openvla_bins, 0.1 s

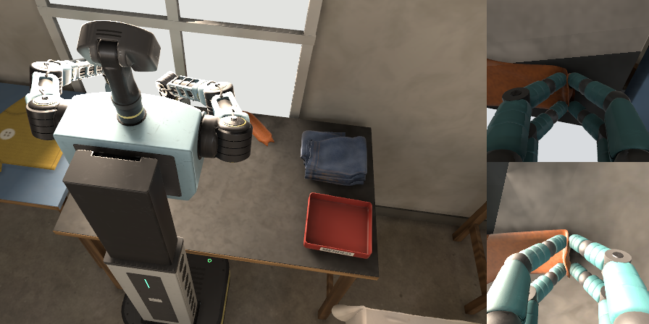R -279 -160 1649, -4 55 83, 61 68 -41, 0, tips 19 -8 132, 19 8 133, -19 9 132, -19 -8 132. L -501 -238 1699, 1 58 82, -100 6 -3, 0, tips 19 7 132, 19 -9 132, -19 -8 132, -19 8 132. Base. Camera 2048, 2 -57 -82

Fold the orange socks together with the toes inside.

129 125 120 129 127 129 0 128 128 128 128 128 128 128 128 128 128 128 128 129 125 120 128 128 128 0 128 128 128 128 128 128 128 128 128 128 128 128 128 128 128
